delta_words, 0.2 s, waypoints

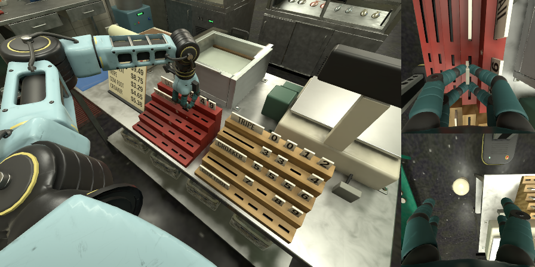R 533 258 -93, 0 100 0, -78 0 63, 112, tips 19 -66 131, 19 66 131, -19 66 131, -19 -66 131. L -52 436 512, -4 99 16, 62 -10 77, 0, tips 19 7 131, 19 -9 131, -19 -5 130, -19 6 130. Base. Head 39 50. Camera 598, 0 77 64, 100 0 0

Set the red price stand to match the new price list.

R right 1 near 1 L left 4 down 7 away 10 tipleft 1 close 1t500487494i500521489m500517491r500483491 B500499500
